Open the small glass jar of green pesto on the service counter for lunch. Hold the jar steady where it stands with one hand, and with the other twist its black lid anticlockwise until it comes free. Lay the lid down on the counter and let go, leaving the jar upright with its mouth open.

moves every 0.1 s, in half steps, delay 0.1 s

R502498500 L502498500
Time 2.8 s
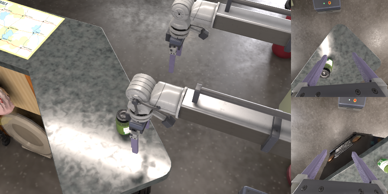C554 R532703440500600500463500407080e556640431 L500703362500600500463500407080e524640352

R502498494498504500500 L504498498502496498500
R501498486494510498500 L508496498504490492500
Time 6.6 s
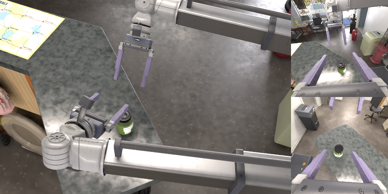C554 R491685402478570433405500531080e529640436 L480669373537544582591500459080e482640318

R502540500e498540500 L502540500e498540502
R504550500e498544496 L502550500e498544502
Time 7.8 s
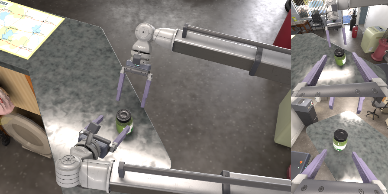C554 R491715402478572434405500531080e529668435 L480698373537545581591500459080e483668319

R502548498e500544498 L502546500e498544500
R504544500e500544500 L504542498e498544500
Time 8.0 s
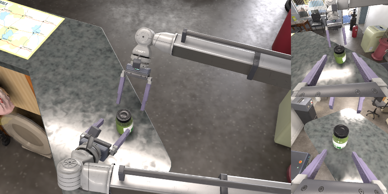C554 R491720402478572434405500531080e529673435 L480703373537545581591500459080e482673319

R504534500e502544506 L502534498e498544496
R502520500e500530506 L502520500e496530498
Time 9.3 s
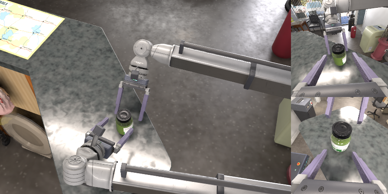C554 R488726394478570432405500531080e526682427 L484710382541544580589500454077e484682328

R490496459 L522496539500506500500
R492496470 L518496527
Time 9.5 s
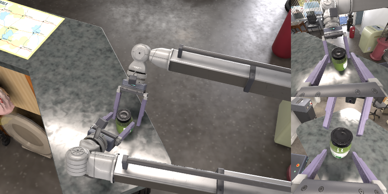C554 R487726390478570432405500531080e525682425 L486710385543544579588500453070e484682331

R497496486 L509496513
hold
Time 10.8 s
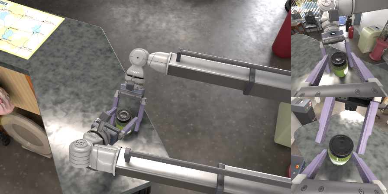C554 R486726386478570432405500531080e524682421 L488710389545544578587500451064e485682335

L504496500500500500460
L504496500500500500460
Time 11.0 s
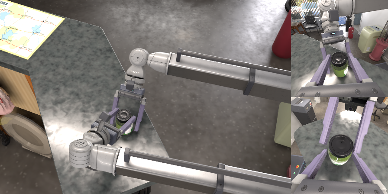C554 R486726386478570432405500531077e524682421 L488710389544544578587500451051e485682335

R502496500500500500460 L504496500500500500490
R502496500500500500460 L502496500500500500490
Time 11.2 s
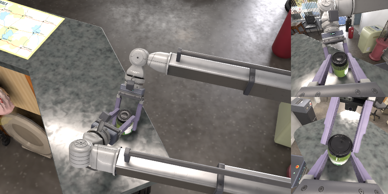C554 R486726386478570432405500531060e524682421 L488710389544544578587500451049e485682335

R500496500500500500490 L504496500500500500490
R500496500500500500490 L504496500500498502500
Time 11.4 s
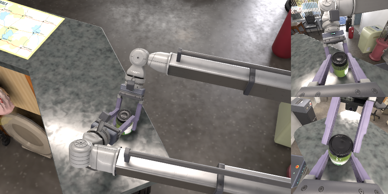C554 R486726386478570432405500531059e524682421 L488710389544544578587500451049e485682335

R502496500500500500490 L504496500500494502500
L502496500500486500500
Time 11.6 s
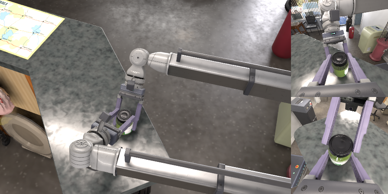C554 R486726386478570432405499530059e524682421 L488710389543543579588500452049e486682334

L500496500500472500500
L502498500500462502500
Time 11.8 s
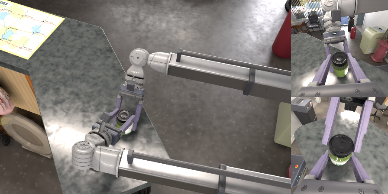C554 R486726386478570432405499530058e524682421 L488709389539543581590499457049e487682334

L502498500500458502500
L500498500500458502500
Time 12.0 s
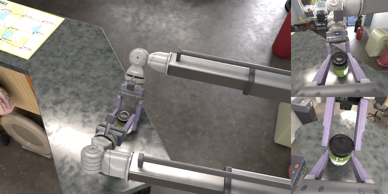C554 R486726386478570432404499529058e524682421 L487709389524543587596499473049e497682330

L500498500500458502500
L500498500500458502500
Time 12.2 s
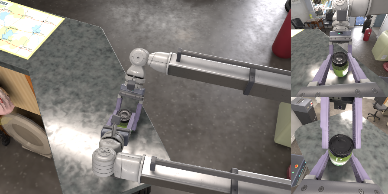C554 R486726386478570432405499530058e524682421 L487709390511543590599499488049e505682328

L502498498498458502500
L502500498498458502500
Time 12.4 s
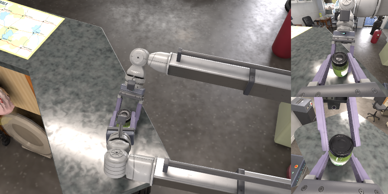C554 R486726386477570432405499530058e525682421 L487709390498543590600499503049e513682328

L502500498498460502500
L502500498498460502500
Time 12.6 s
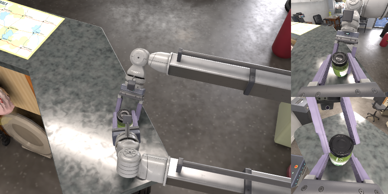C554 R486726386477570432405498530058e525682421 L486709390487543589599499515049e517682328

L502500498498460502500
L502500498498460504500
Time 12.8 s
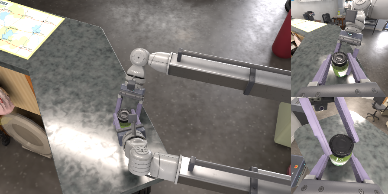C554 R486726386477570432405498530058e525682421 L486709390474543587596498529049e525682329

L502500498496460504500
L502500496496462502500
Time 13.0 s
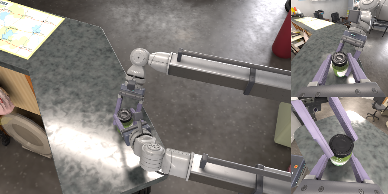C554 R486726386477570432405498530058e525682421 L486709390462543582590498543049e532682331

L502500496496462502500
L502500496496460502500
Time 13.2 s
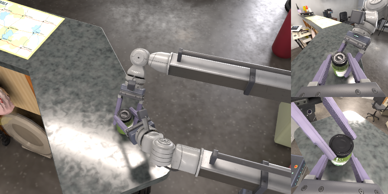C554 R486726386477570432405498531058e525682421 L485709389448543574581498558049e542682335

L504500496496460502500
L504500496496460502500
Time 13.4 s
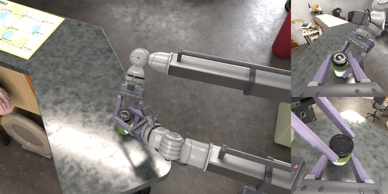C554 R486726386477570432405498530058e525682421 L485709389438543565572498570049e548682339

L504500496496460502500
L504498496496466502500
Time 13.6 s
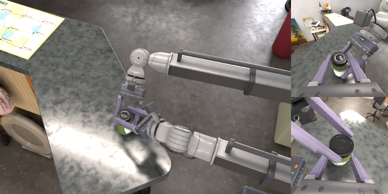C554 R486726386477570432405498530058e525682421 L485709389431543558563498577049e551682342

L504498496496476502500
R500498502 L504498496498486502512
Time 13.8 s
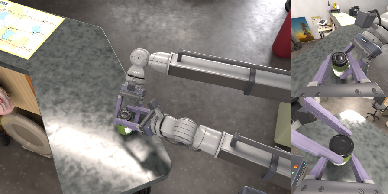C554 R486726385477570432405498530058e525682421 L485709389424543549554499584049e555682346

hold
hold
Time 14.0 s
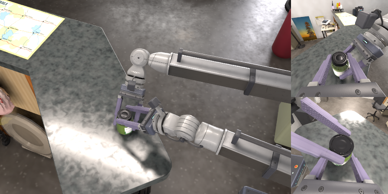C554 R486726385477570432405498531058e525682421 L485709389422543546550498586049e556682349

hold
hold
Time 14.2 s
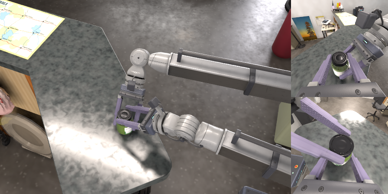C554 R486726386478570432405500531058e524682421 L485709389422543546551499586058e557682349

L504496498498498502500
L502496500498500502500
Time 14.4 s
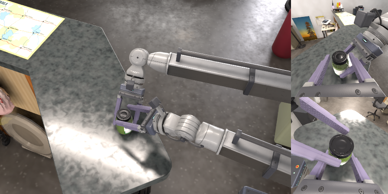C554 R486726386478570433405500531058e524682421 L485709388422543546550499586061e557682349

L502492500500506504500
L502488500502514504500
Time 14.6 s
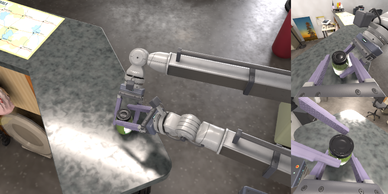C554 R486726386478570432405500531058e524682421 L485709389422542547552500586061e557682348

L504490500504526504500
L504492502502536502500
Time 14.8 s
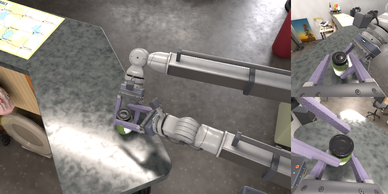C554 R486726386478570432405500531058e524682421 L485708389426541554559500581061e555682345

L502492502502540502500
L504494504500540502500
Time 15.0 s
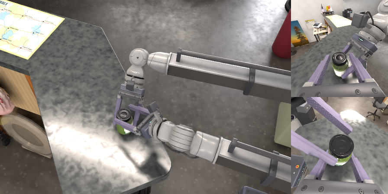C554 R486726386478570432405500531058e524682421 L485708389432541561567500574061e553682342

L506496502500540502500
L506496502500540500500
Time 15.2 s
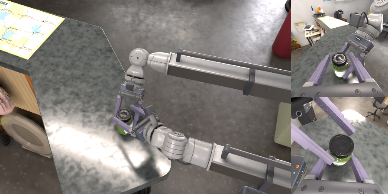C554 R486726386478570432405500531058e524682421 L486708389445541573580500560061e545682336

L504496502500540500500
L504496502500540500500
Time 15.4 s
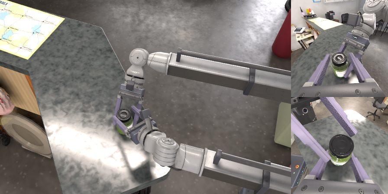C554 R486726386478570432405500531058e524682421 L486708389453540578586500551061e541682334

L504496500500540500500
L506496502500540500500
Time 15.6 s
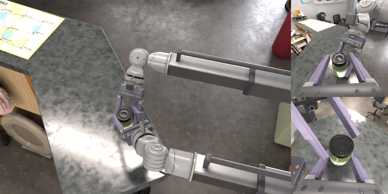C554 R486726386478570433405500531058e524682421 L486708389465540585592500538061e534682331

L506498500500540500500
L506500500498540500500
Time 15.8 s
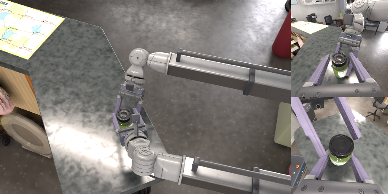C554 R486726386478570433405500531058e524682421 L487708390481540590598500520061e523682328

L504504500496538500500
L506504500496534498500
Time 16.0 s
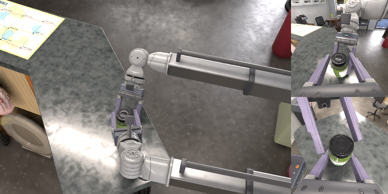C554 R486726386478570433405500531058e524682421 L487708389491541591600500510061e519682327

L506504500498524498500
L504502500498514500500
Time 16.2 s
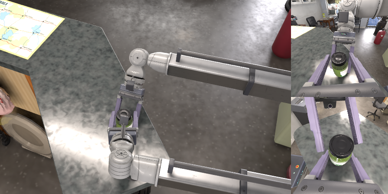C554 R486726386478570433405500531058e524682421 L487709389503543590600500497061e510682327

hold
L504496500500502500500
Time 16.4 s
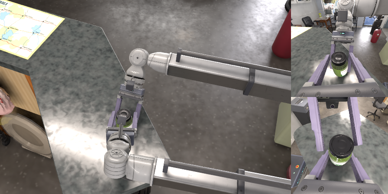C554 R486726386478570433405500531058e524682421 L487709389505543590600500494061e509682328

L504496500500500500460
L502496500500500500460
L502498500500500500460
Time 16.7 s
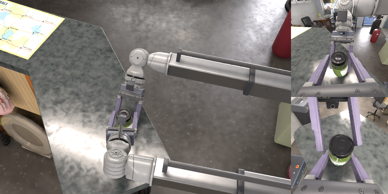C554 R486726386478570433405500531058e524682421 L487709389506543590600500494061e508682328

hold
L502496500500500500460
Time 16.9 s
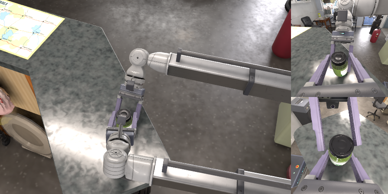C554 R486726386478570432405500531058e524682421 L487709389506543590600500494054e508682328

L506496500500500500460
L506496500500500500490
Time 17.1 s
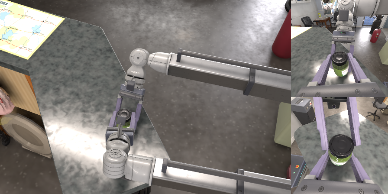C554 R486726386478570432405500531058e524682421 L487709389506543590600500494050e508682328

L506496502500496500490
L504496502500492500490
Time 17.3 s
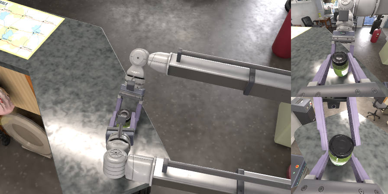C554 R486726386478570432405500531058e524682421 L487709389505543590600500494049e508682328

L504496500500480500500
L504496500500468500500
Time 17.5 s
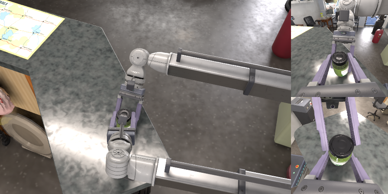C554 R486726386478570432405500531058e524682421 L486709389501543590600500499049e510682328

L504496500500462500500
L504496500500462500500
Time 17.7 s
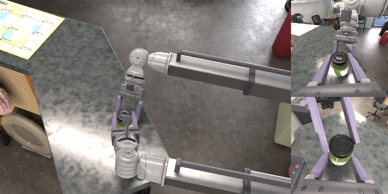C554 R486726386478570432405500531058e524682421 L486709389489543590599500512049e516682328

L502496500500462500500
L502496500500460500500
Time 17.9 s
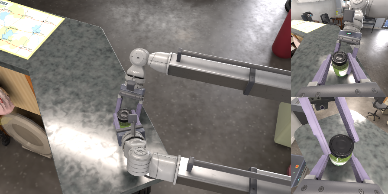C554 R486726386478570432405499531058e524682421 L486709389476543587597500526049e524682328

L502496498500460500500
L502496498500462500500
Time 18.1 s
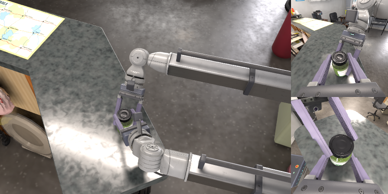C554 R486726386478570432405499531058e524682421 L486709389464543583592500540049e531682330

L502498498500460500500
L502498498500460500500
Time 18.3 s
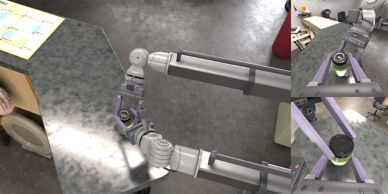C554 R486726386478570432405500531058e524682421 L486709389452543577585500553049e538682333

L504498498500462500500
L502498498500460500500
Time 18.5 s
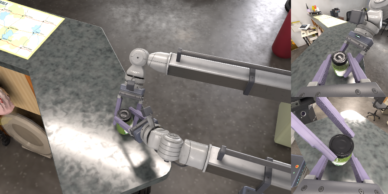C554 R486726386478570432405500531058e524682421 L485709389442543569576500565049e545682337

L502498496500460500500
L504498496500462500500
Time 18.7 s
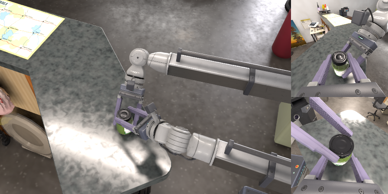C554 R486726386478570432405500531058e524682421 L485709389430543557563500578049e553682343

L504498498500472500500
L504498498500482500512
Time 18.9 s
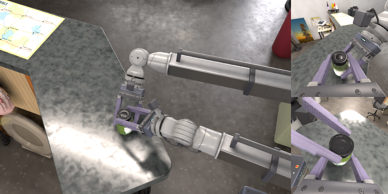C554 R486726386478570432405500531058e524682421 L485709389424543548554500584049e556682347

hold
L504498498500496500500
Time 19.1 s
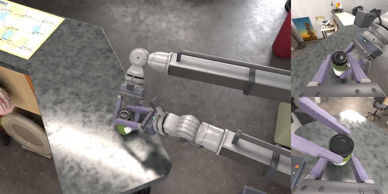C554 R486726386478570432405500531058e524682421 L485709388422543546551500586049e557682348

hold
hold
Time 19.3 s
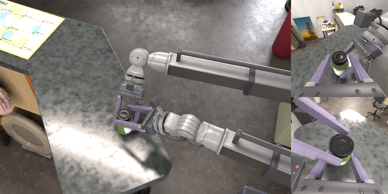C554 R486726386478570432405500531058e524682421 L485709388422543545550500587061e557682349

L502496500
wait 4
L502492500502506502500
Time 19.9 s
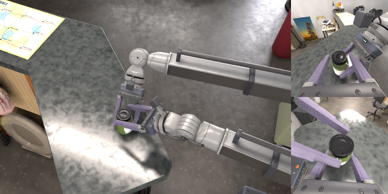C554 R486726386478570432405500531058e524682421 L485709389422543545550500587061e557682349

L502488500502512504500
L504488500502522504500
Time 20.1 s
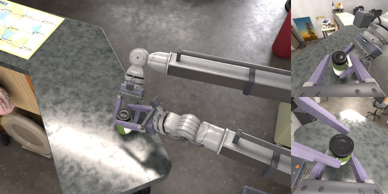C554 R486726386478570432405500531058e524682421 L485708389423542548552500585061e556682347

L504490502502534504500
L504494502502540502500
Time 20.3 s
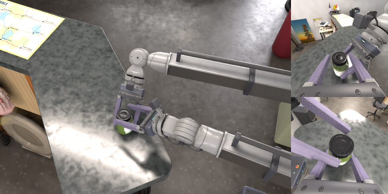C554 R486726386478570432405500531058e524682421 L485708389425541552557500582061e555682345

L504496502500540502500
L504496502500540502500
